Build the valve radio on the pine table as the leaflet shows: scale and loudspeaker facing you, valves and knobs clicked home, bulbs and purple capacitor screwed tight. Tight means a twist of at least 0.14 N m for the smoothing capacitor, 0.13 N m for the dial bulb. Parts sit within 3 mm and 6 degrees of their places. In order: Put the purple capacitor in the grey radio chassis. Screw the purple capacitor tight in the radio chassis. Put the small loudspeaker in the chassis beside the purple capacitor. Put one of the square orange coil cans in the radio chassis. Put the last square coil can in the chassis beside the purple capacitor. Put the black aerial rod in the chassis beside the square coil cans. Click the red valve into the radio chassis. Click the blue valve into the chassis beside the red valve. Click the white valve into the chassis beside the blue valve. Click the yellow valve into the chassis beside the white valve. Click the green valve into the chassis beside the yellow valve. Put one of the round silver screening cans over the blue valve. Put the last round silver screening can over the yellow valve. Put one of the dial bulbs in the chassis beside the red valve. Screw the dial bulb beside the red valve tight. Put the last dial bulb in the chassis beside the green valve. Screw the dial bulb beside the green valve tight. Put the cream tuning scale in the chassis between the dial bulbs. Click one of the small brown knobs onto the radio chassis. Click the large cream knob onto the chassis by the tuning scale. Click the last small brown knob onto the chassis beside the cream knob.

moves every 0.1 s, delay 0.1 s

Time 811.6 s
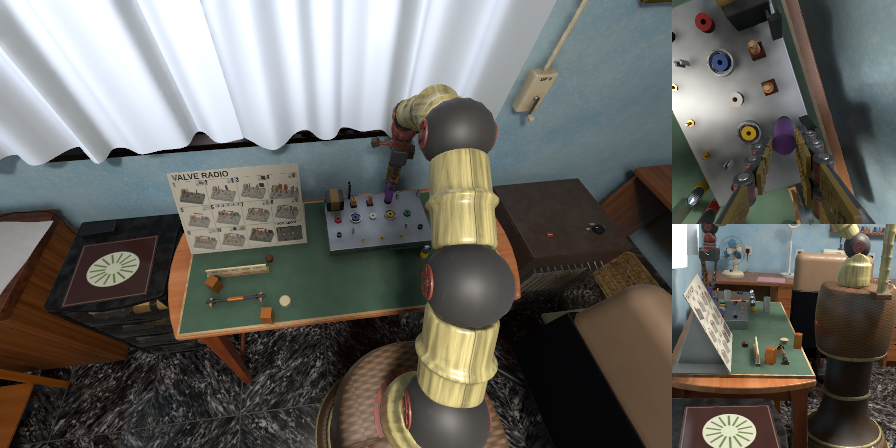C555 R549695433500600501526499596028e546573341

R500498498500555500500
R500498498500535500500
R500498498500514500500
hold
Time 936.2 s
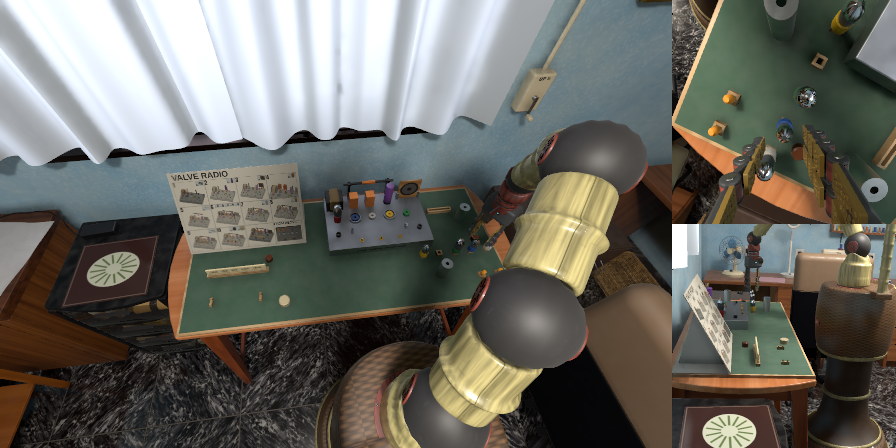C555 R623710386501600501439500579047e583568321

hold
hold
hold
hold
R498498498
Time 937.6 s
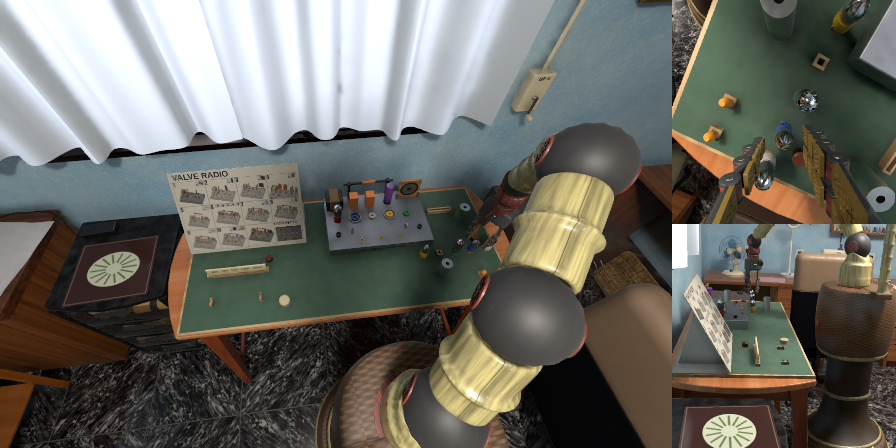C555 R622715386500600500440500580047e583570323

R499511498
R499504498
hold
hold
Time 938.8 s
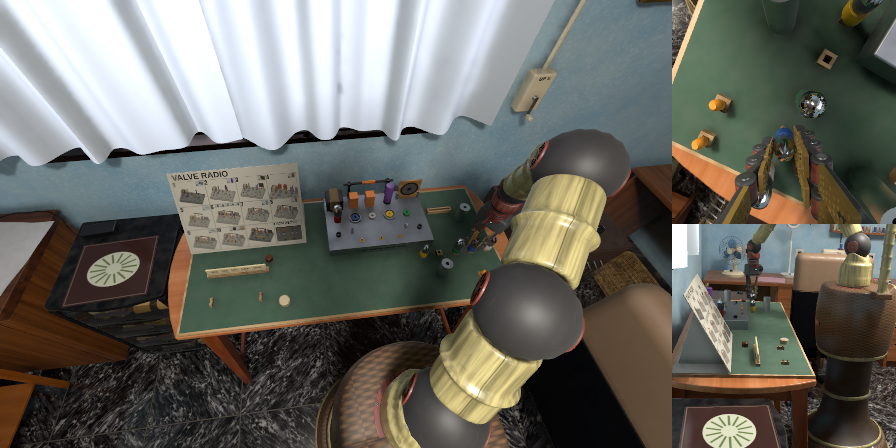C555 R622721386500600500439500579024e585574325

hold
hold
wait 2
R499491499
R499481499
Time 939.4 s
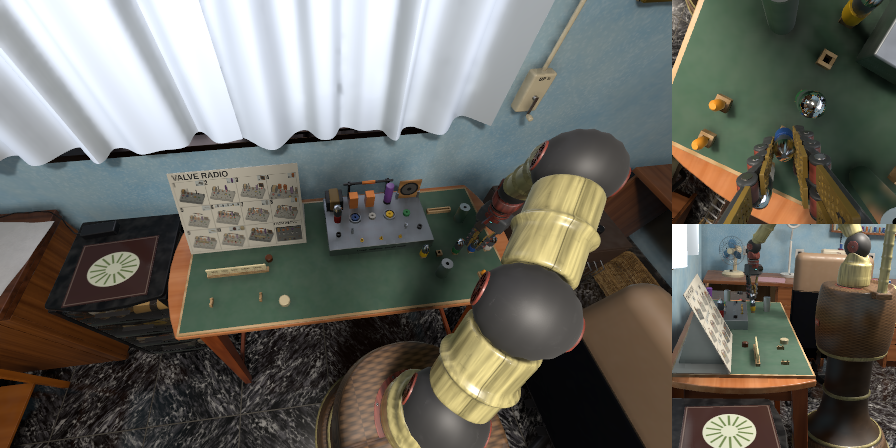C555 R622721386500600500439500579023e585574325

R500465499
R499455499
R495452500500499500500
R489457502500498500500
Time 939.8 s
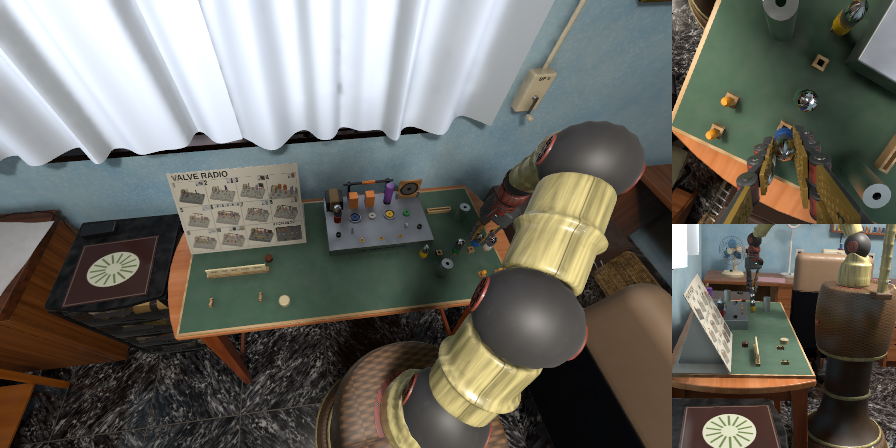C555 R622709386501600501439500579023e582567320

R478469505500494500500
R467480508500491500500
R454490511499487501500
R446495513499485501500
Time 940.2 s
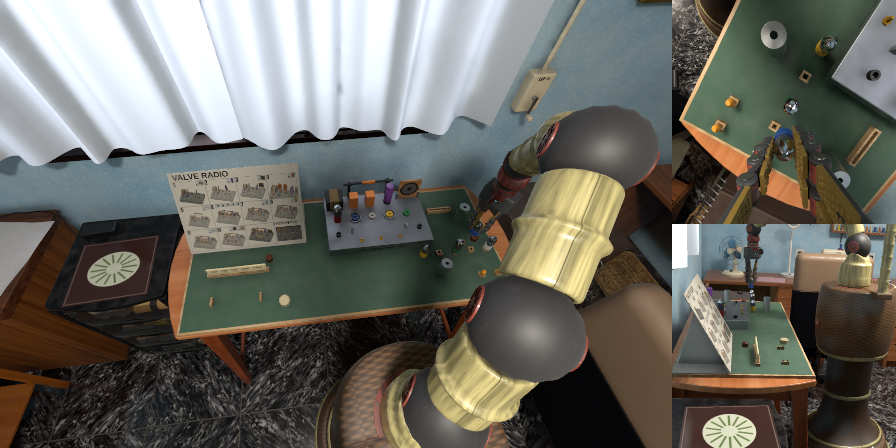C555 R614696388501600501433500575023e575559317

R443498513500484500500
R442498513501484500500
R442497513501484501500
R443498513500483501500
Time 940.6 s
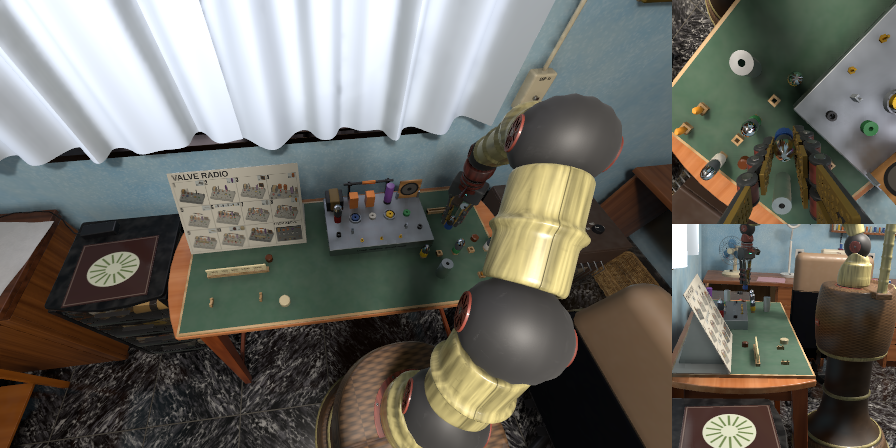C555 R591695394502600501419501558023e564557318

R443498514500483501500
R442499514500484501500
R442499514500484501500
R442499513500484501500
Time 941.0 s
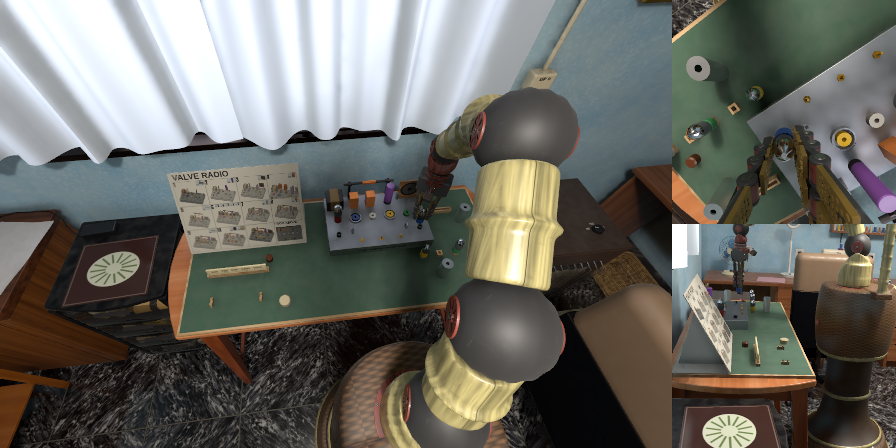C555 R568695400501600501407501538023e554557321

R443498513500483501500
R443498514500484501500
R443497515501484501500
R443498514501484501500
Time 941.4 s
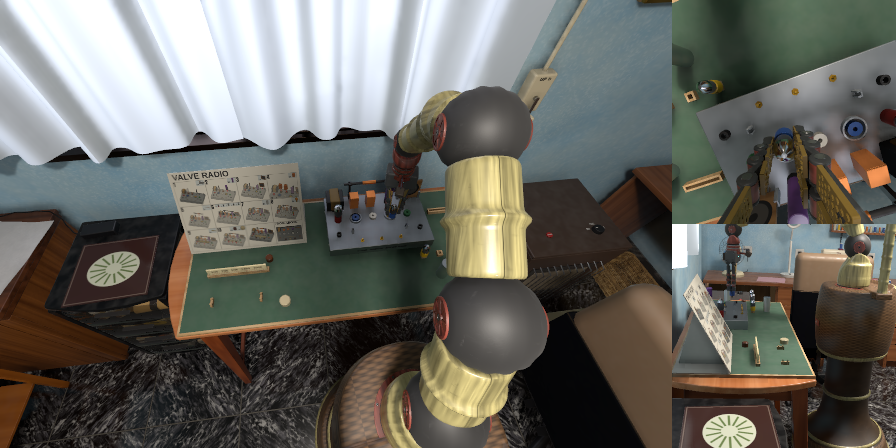C555 R545695406501600500401501515023e543559325

R448500512501485501500
R455504510500487501500
R467512508500490501500
R477519506500493501500
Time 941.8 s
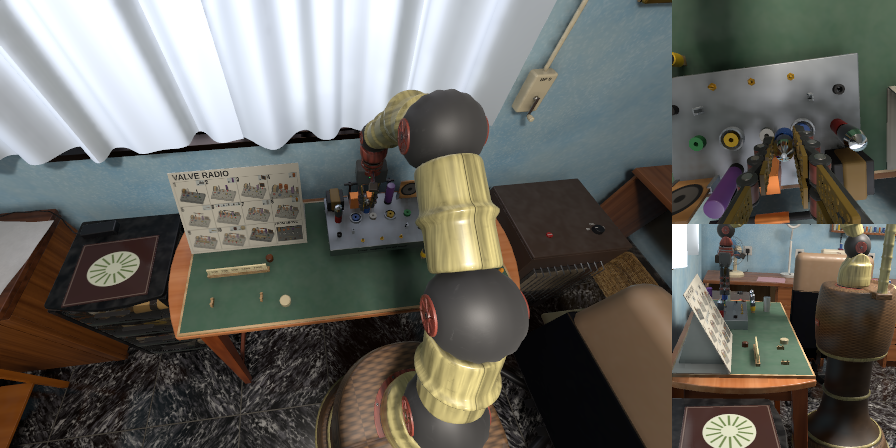C555 R523696411501600500400501494023e534562328

R489520502
R497515500
R501507499
hold
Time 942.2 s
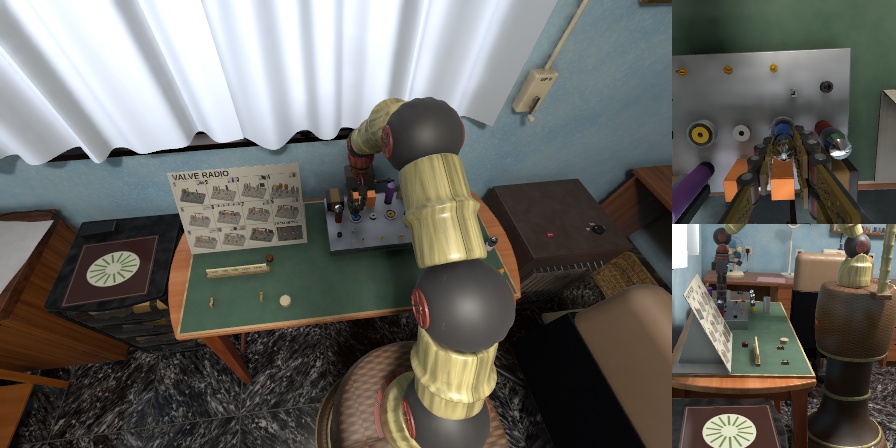C555 R517704413500600500401500488023e530567332

hold
hold
hold
R502499500
hold
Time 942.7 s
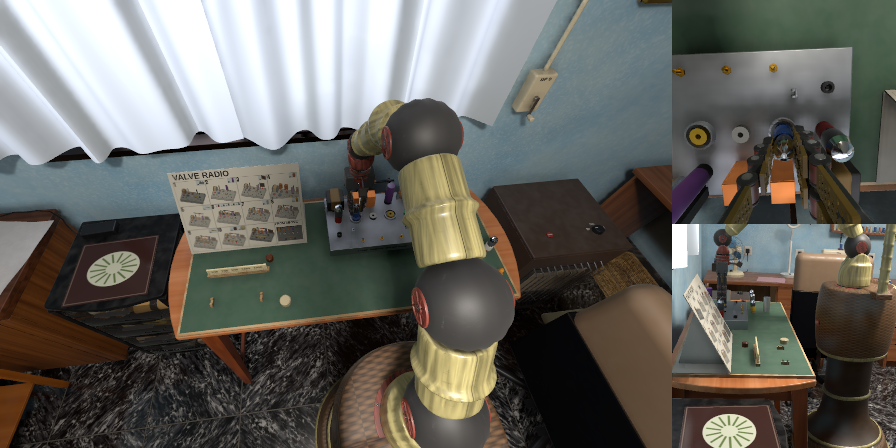C555 R517705413500600500401500488023e530568333

hold
hold
R502500499
R502502499
R501503499
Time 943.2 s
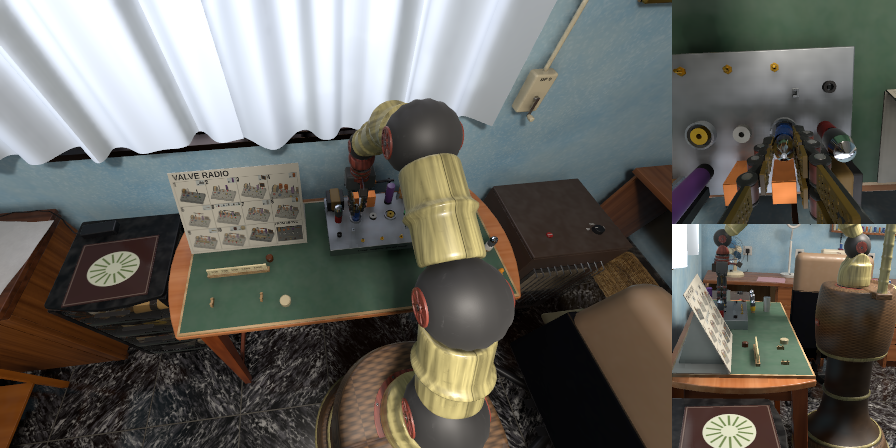C555 R518705413500600500401500488023e530568333

R500502499
R501503499
R501506499
R501508499
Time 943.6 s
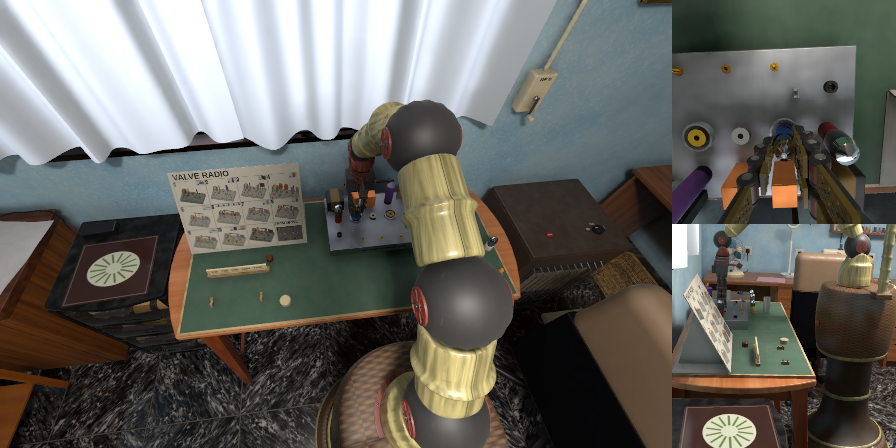C555 R517707413500600500401500488023e530569334

R501510499
R501512499
R501514499
hold
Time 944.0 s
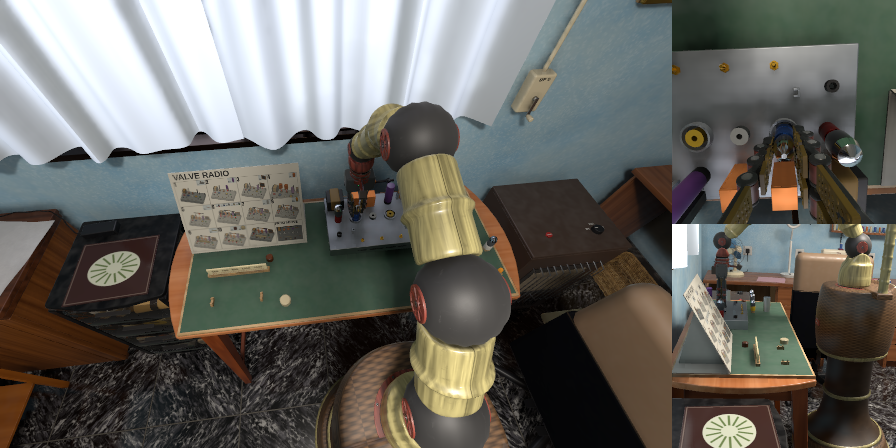C555 R517709415500600500401500488023e530570336

R501510498
hold
hold
R501505498
R501501498
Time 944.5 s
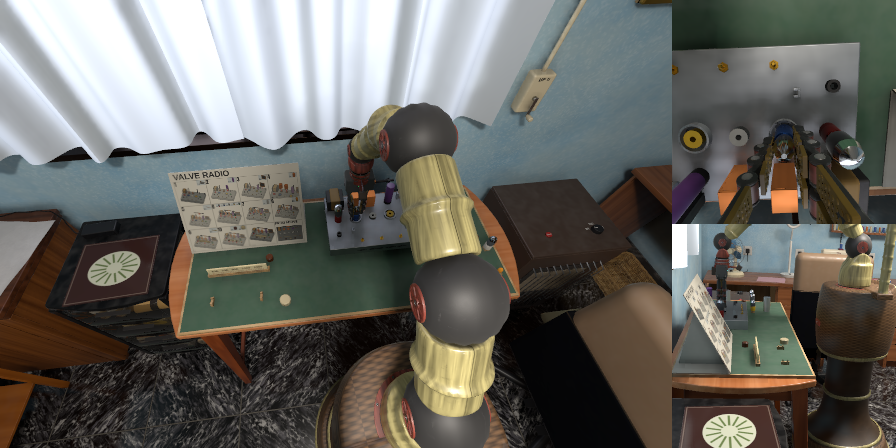C555 R517709415500600501401500488023e530571337

R501499498
R501497498
hold
hold
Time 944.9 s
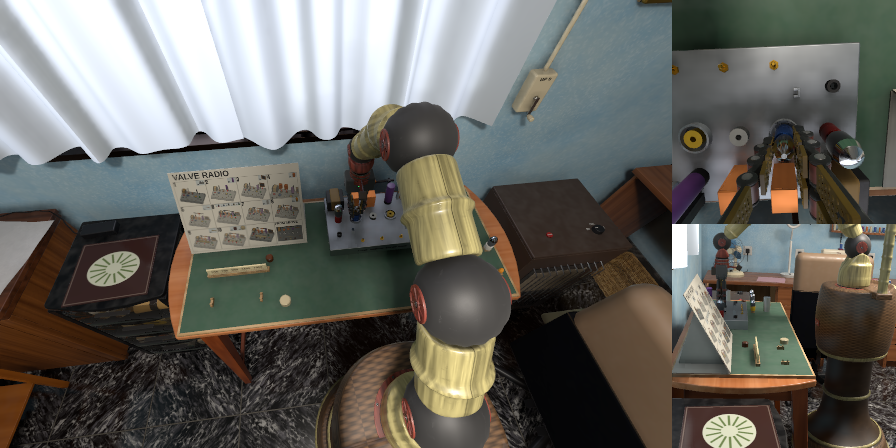C555 R517709413500600500401500488023e530570335

R501497498500500500510
hold
hold
hold
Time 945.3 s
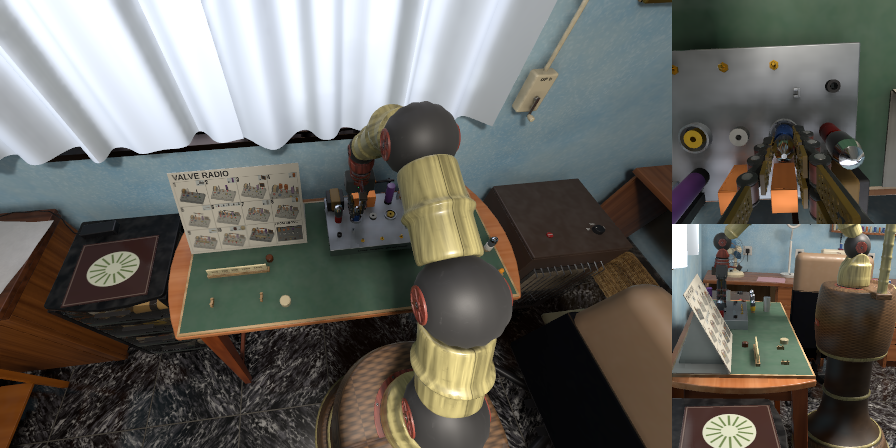C555 R517709413500600501401500488023e530570334

hold
hold
hold
hold
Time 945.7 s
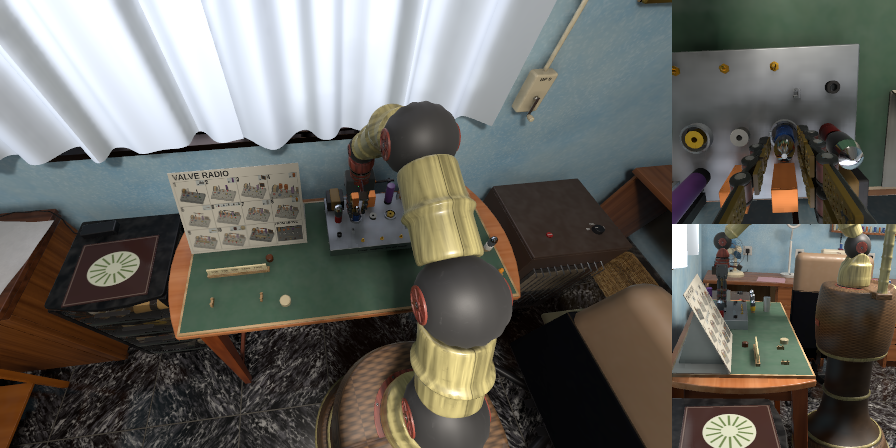C555 R517708413500600500401500488033e530570334

hold
hold
R501484499
R502471499
R508465498
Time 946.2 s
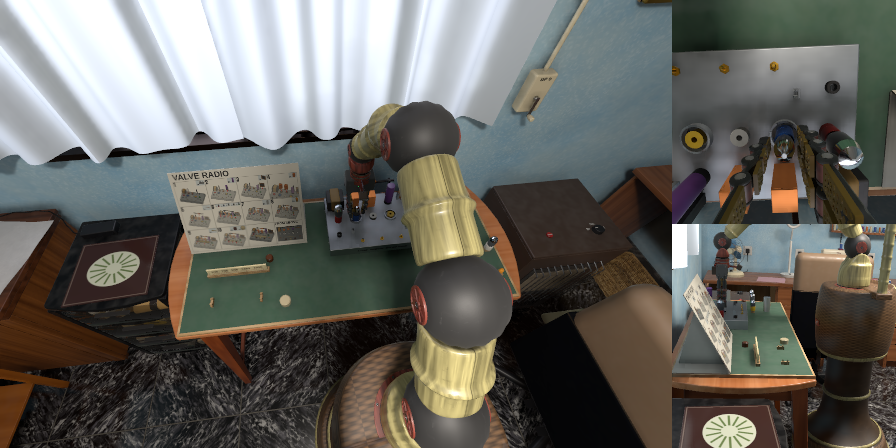C555 R517707413500600500401500488033e530569334

R517473495500500500516
R531483493
R543492491
R552497489
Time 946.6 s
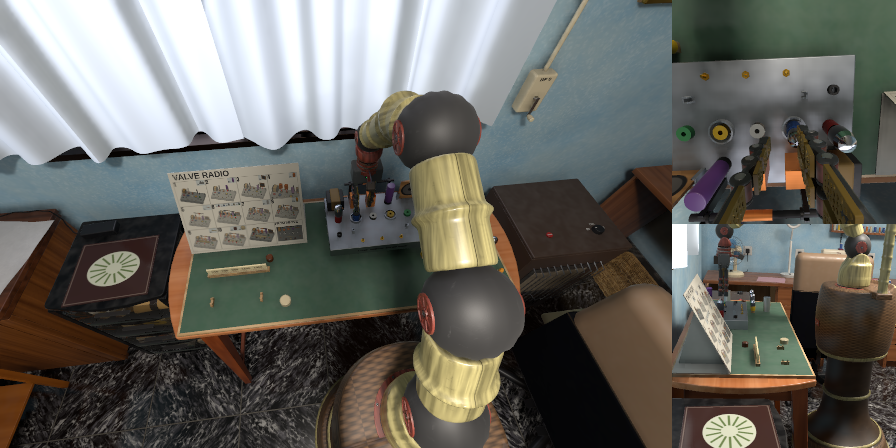C555 R524696412500600501401500488033e534562329

R556499487
R557500487
R557501486
R557500487
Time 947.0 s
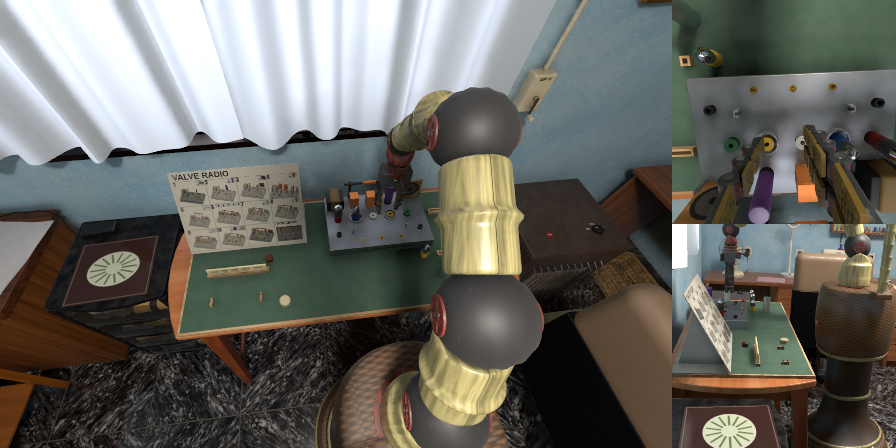C555 R546696407500600501401500488049e544560326

R557500487
R556500487
R556500487
R556500487
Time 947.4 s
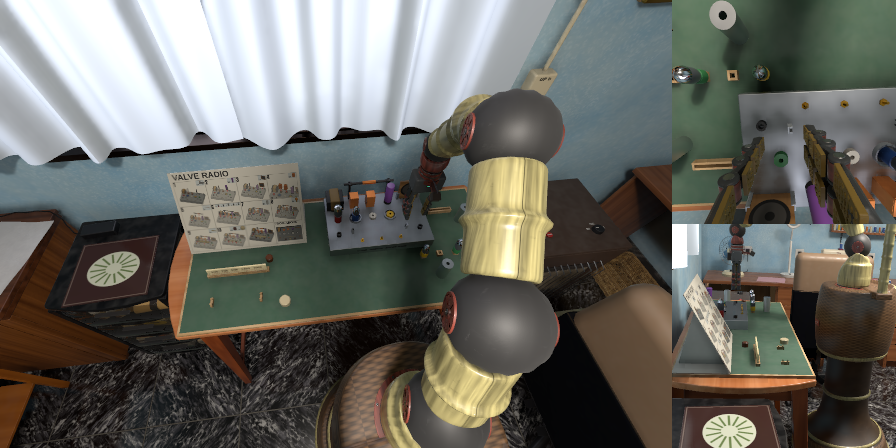C555 R569697402500600501401500488049e555559324

R556500487
R556500487
R556500487
R555500487
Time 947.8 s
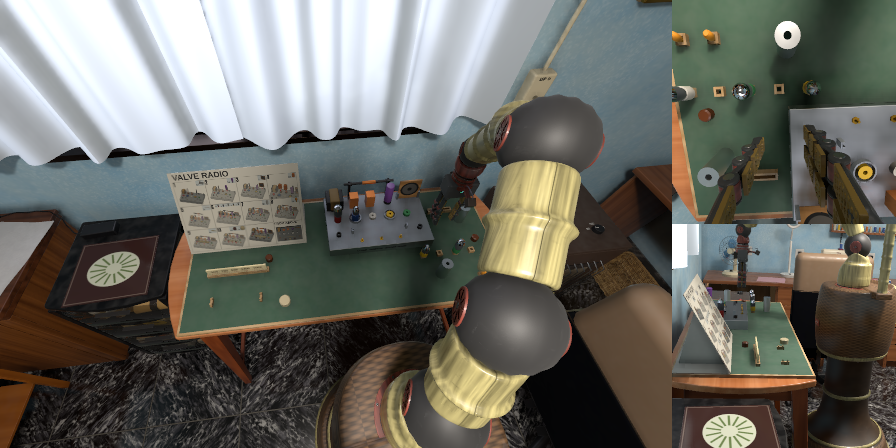C555 R592698398500600500401500488049e566560322

R555500488
R556500487
R555500487
R550501488
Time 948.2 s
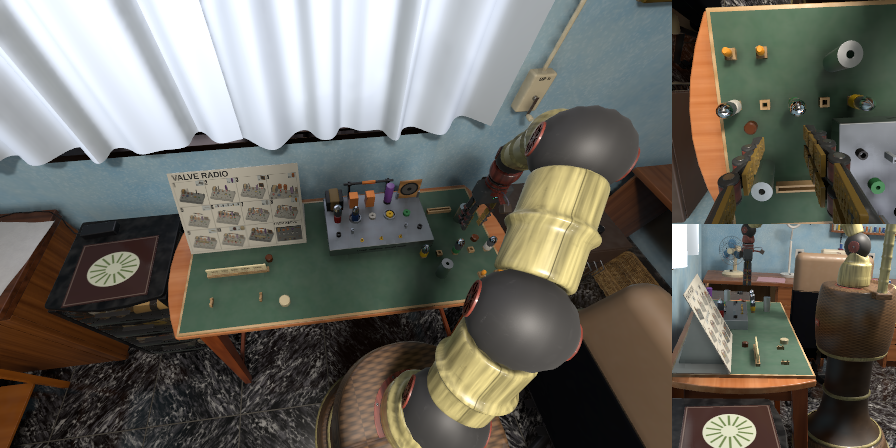C555 R615698393500600500401500488049e577563321

R544503490501499499500
R534511492
R524517494
R512519495
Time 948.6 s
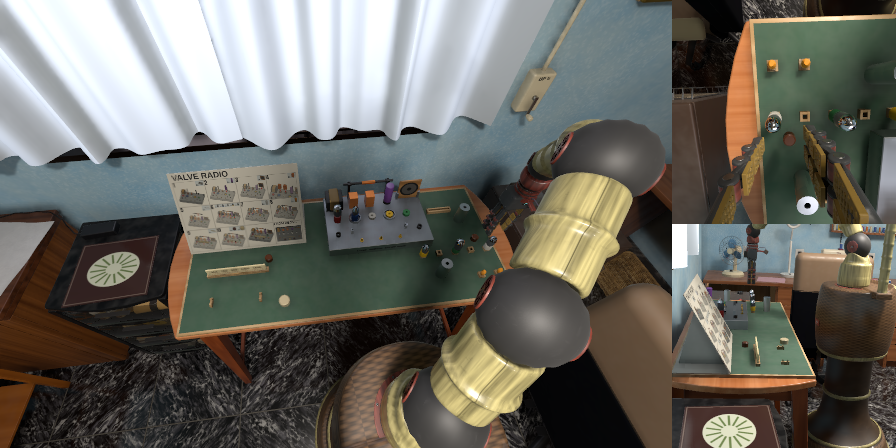C555 R634701389500600501401500487049e587567320

R504514498
R499506498
hold
R499498499
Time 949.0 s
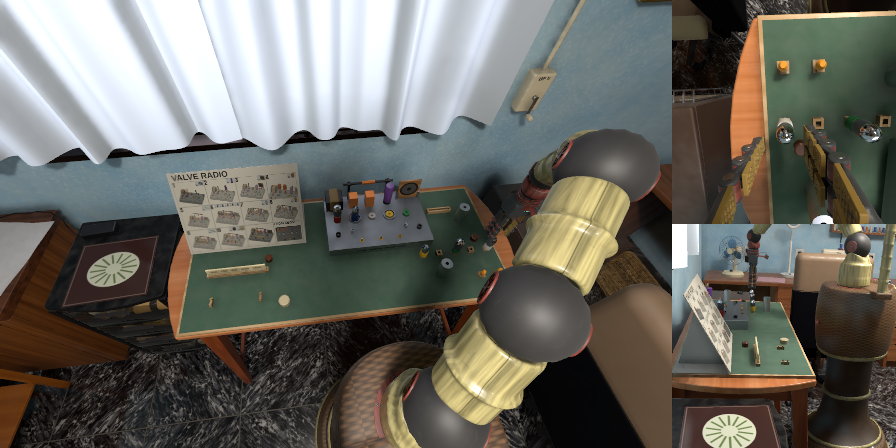C555 R637708388500600501401500487049e590571321

hold
hold
hold
R498498499
